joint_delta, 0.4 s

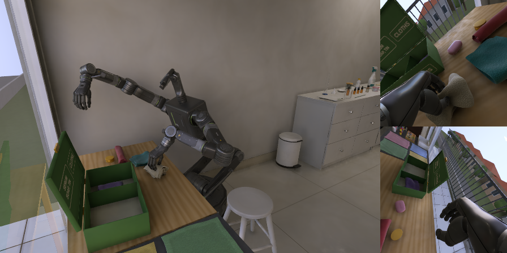R joints 143 12 -108 28 -46 83 151, 694 -132 1074, 0 0 -100, 68 74 0, 28, tips 15 26 124, 21 68 126, 4 68 125, -13 69 122, -28 71 109. L joints 72 67 -49 139 56 -83 54, 456 223 756, 0 0 -100, -98 19 0, 12, tips 18 -39 122, 21 -67 125, 4 -67 125, -13 -65 122, -28 -64 109. Torso joints 97. Base. Camera 978 1249 1419, -56 -75 -35, -80 60 -1

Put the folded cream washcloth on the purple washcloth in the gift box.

R500500500500500500500501t500500500i500500500m500500500r500500500l500500500 L544493514497548468496488t501478490i499517495m500508498r500502499l500500500 B500500500
